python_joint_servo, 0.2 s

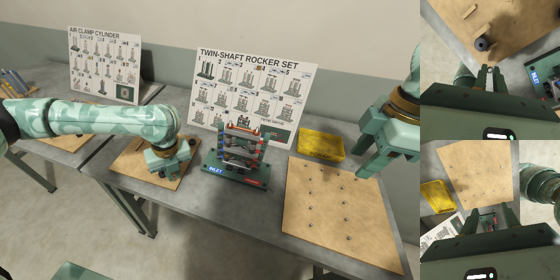R joints 91 46 -69 111 143 -137 31, 444 -210 225, 0 0 -100, -100 7 0, 50. L joints 82 51 -93 119 105 -99 -40, 403 209 54, 0 0 -100, 65 -76 0, 14. Torso joints 335. Base. Camera 144 22 522, 66 19 -72, 27 -96 0
right.servo_j([1.582, 0.799, -1.204, 1.942, 2.500, -2.384, 0.535])
right.gripper.move(0.050)
left.servo_j([1.439, 0.889, -1.617, 2.079, 1.835, -1.725, -0.693])
left.gripper.move(0.014)
torso.move(0.335)
base.move(0.000, 0.000, 0.000)

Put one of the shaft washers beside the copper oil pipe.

right.servo_j([1.581, 0.800, -1.203, 1.941, 2.499, -2.384, 0.534])
left.servo_j([1.581, 0.871, -1.594, 2.098, 2.034, -1.827, -0.663])
left.gripper.move(0.013)
